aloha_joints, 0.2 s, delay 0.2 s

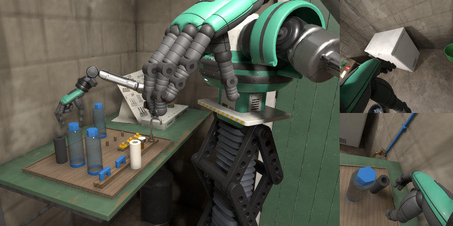R joints 13 29 13 92 34 -75 -13, 506 -423 174, 0 1 -100, 100 4 0, 57, tips 15 11 125, 24 82 125, 7 83 126, -10 40 66, -22 39 59. L joints 21 70 16 112 72 -96 15, 418 426 462, 0 0 -100, -100 0 0, 96, tips 15 12 123, 21 -106 124, 4 -106 125, -13 -107 122, -28 -104 102. Torso joints 433. Base. Camera 587 703 542, -41 -86 -30, -90 43 1
[0.370, 1.219, 0.279, 1.947, 1.249, -1.678, 0.261, 1.00, 0.015, 0.012, 0.123, 0.021, -0.106, 0.124, 0.004, -0.106, 0.125, -0.013, -0.107, 0.122, -0.028, -0.104, 0.102, 0.228, 0.501, 0.235, 1.603, 0.601, -1.308, -0.233, 0.59, 0.015, 0.011, 0.125, 0.024, 0.082, 0.125, 0.007, 0.083, 0.126, -0.010, 0.040, 0.066, -0.022, 0.039, 0.059, 0.433, 0.000, 0.000, 0.000]

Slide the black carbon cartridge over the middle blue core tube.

[0.368, 1.218, 0.284, 1.950, 1.249, -1.680, 0.262, 1.00, 0.015, 0.012, 0.123, 0.021, -0.106, 0.124, 0.004, -0.106, 0.125, -0.013, -0.107, 0.122, -0.028, -0.104, 0.102, 0.412, 0.460, 0.089, 1.346, 0.626, -1.205, -0.376, 0.59, 0.014, 0.011, 0.125, 0.024, 0.082, 0.125, 0.007, 0.083, 0.126, -0.010, 0.040, 0.066, -0.021, 0.039, 0.059, 0.433, 0.000, 0.000, 0.000]
